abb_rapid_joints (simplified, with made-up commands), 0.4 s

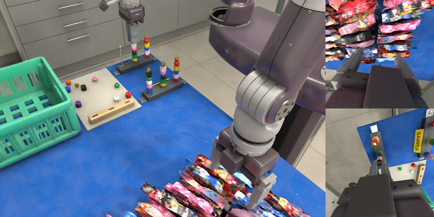R joints 51 13 36 107 0 24 131, 265 -440 119, 0 0 -100, 4 100 0, 13. L joints -2 18 30 113 0 20 2, 373 179 107, 0 0 -100, 0 -100 0, 94. Torso joints 769. Base. Camera 650 329 566, -41 -61 -68, -83 56 0
T_ROB_R: MoveAbsJ [51.0,13.3,35.7,106.7,0.3,24.3,131.0], v10, fine, tool0;
T_ROB_R: g_MoveTo 12.5;
T_ROB_L: MoveAbsJ [-1.7,17.6,30.4,112.5,0.0,19.5,1.7], v10, fine, tool0;
T_ROB_L: g_MoveTo 94.0;
Set_torso [769.4];
Set_base [0.0,0.0,0.0];

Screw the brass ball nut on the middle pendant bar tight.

T_ROB_R: MoveAbsJ [50.9,13.4,35.6,106.7,0.1,24.4,158.7], v10, fine, tool0;
T_ROB_R: g_MoveTo 9.6;
